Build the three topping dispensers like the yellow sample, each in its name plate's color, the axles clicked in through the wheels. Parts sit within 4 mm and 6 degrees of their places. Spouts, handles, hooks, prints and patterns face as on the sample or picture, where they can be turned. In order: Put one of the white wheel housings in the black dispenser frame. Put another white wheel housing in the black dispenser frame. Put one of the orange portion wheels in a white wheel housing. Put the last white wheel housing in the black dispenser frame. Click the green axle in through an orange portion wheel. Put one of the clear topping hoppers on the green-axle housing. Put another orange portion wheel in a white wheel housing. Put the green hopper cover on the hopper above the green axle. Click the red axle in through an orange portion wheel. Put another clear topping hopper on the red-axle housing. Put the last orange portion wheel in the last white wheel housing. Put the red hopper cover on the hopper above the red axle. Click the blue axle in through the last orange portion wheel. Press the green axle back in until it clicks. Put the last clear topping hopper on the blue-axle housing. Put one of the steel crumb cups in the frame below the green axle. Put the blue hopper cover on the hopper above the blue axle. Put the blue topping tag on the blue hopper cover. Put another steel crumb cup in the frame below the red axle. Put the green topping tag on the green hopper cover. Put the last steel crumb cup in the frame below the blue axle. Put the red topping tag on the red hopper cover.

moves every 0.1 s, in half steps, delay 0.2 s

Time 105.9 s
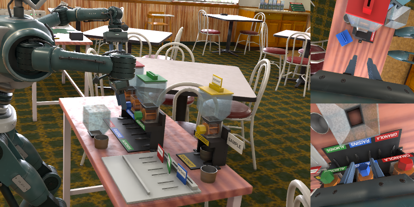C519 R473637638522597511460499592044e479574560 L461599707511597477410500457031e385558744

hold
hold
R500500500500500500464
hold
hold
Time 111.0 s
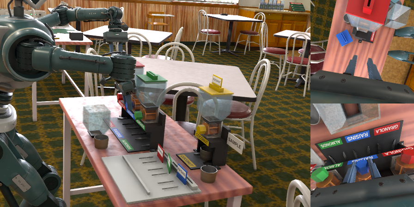C519 R481639642520597517461492592033e479576559 L461599707511597477410500457031e385558744

R492500500
hold
hold
hold
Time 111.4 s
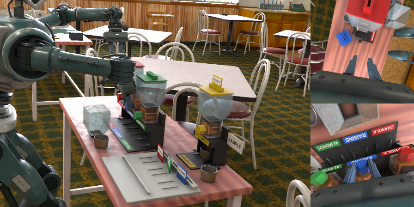C519 R481639642519596520461489591033e479576557 L461599707511597477410500457031e385558744

R499500502500500500510
R501500502500500500509
R502500501492500498500
R502500501485500495500
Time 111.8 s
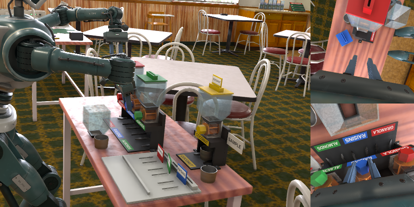C519 R481639642519596520461489591033e479576557 L461599707511597477410500457031e385558744

R502500499478500491500
R501500496476500489500
R501500498484500491500
hold
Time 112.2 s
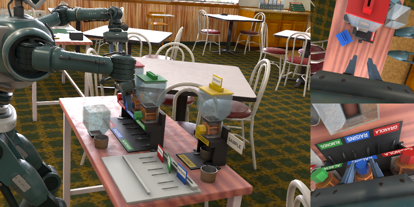C519 R481639642524597506461504592042e479574565 L461599707511597477410500457031e385558744

hold
hold
R500500500499500502478
hold
